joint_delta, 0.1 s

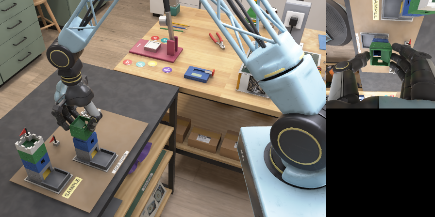R joints 42 41 17 104 -19 37 12, 640 -320 177, 1 -1 -100, 90 -43 1, 54, tips 0 -40 176, 30 37 178, 0 37 178, -30 37 178. Torso joints 606. Camera 394 513 965, -2 -75 -66, -100 3 0

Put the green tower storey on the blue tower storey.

R500503498502499494500485t500508498i500496499m500495499r500495499
